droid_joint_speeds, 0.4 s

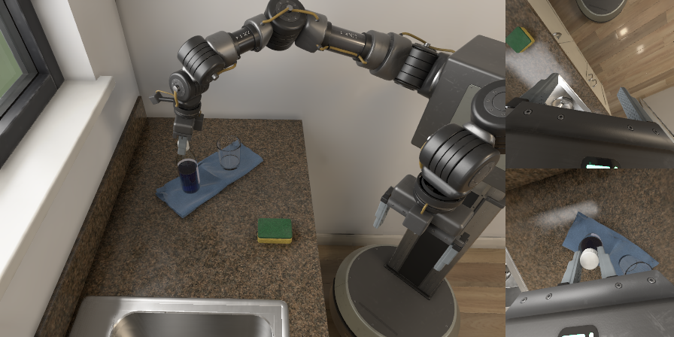R joints 118 46 -137 57 -71 21 -36, 604 -612 186, 15 -14 -98, -70 -71 0, 29. L joints 143 -11 -140 84 -29 56 -166, 528 -4 308, 0 0 -100, 0 100 0, 110. Torso joints 794. Camera 974 50 850, -49 -50 -72, -72 69 1

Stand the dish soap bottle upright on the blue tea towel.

[-0.10, 0.03, 0.17, -0.06, -0.06, -0.09, -0.07, 0.81, -0.01, -0.01, 0.00, -0.01, 0.00, 0.00, 0.00, 0.00, 0.002]
